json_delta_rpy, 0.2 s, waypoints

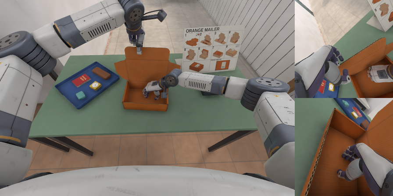R 558 -24 797, 1 0 -100, 34 94 0, 41, tips 15 20 124, 21 77 125, 5 77 125, -12 78 122, -28 81 109. L 640 35 1063, -13 1 -99, -99 6 13, 16, tips 17 -24 107, 17 -68 108, 6 -43 72, -10 -40 66, -22 -39 59. Base. Head 0 55. Camera 120 1 1402, 58 0 -81, 0 -100 0

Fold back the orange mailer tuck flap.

{"right": {"position": {"x": -0.6, "y": -2.9, "z": -8.6}, "rotation": {"roll": -0.2, "pitch": 0.5, "yaw": 0.4}, "grip": 0.46, "thumb": {"thumb_x": 0.5, "thumb_y": -2.8, "thumb_z": 0.5}, "index": {"index_x": 0.0, "index_y": 0.2, "index_z": 0.0}, "middle": {"middle_x": -0.2, "middle_y": 0.3, "middle_z": -0.3}, "ring": {"ring_x": 0.0, "ring_y": -0.2, "ring_z": 0.0}, "little": {"little_x": 0.0, "little_y": -0.6, "little_z": -0.1}}, "left": {"position": {"x": 1.7, "y": -0.6, "z": -2.8}, "rotation": {"roll": 0.1, "pitch": 0.2, "yaw": -0.2}, "grip": 0.11, "thumb": {"thumb_x": 0.3, "thumb_y": -3.6, "thumb_z": -0.7}, "index": {"index_x": 0.4, "index_y": 4.7, "index_z": -0.1}, "middle": {"middle_x": -0.1, "middle_y": -0.7, "middle_z": 2.4}, "ring": {"ring_x": -0.2, "ring_y": 0.0, "ring_z": 0.5}, "little": {"little_x": 0.6, "little_y": 0.1, "little_z": -0.1}}, "base": {"forward": 0.0, "left": -0.2, "turn_left": 0.0}}
